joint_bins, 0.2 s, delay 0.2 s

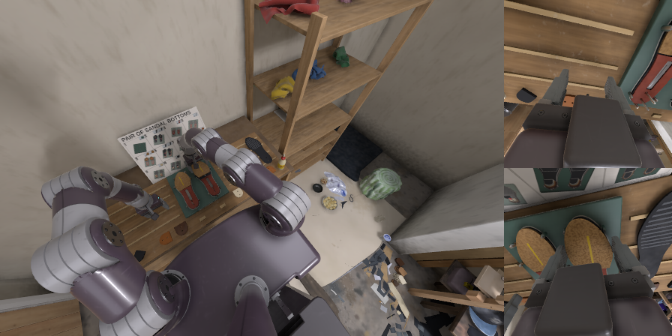R joints -13 85 1 48 1 45 12, 581 -56 69, 0 0 -100, 1 -100 0, 86. L joints 3 49 37 77 -2 16 0, 450 221 73, 0 0 -100, 1 -100 0, 70. Torso joints 845. Base. Camera -4 -20 906, 41 -29 -86, -56 -83 1

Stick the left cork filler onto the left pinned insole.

128 128 128 128 128 128 128 206 128 128 128 128 128 128 128 190 128 128 128 128
